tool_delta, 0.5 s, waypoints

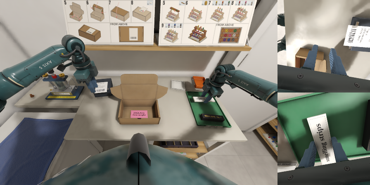R 415 495 426, 0 100 1, -2 1 -100, 35. L -226 359 381, 6 100 -2, 1 2 100, 28. Base. Head 0 46. Camera 544, 0 72 70, 100 0 0

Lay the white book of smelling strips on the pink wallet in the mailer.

R324585446500500499498 L500500500 E500500
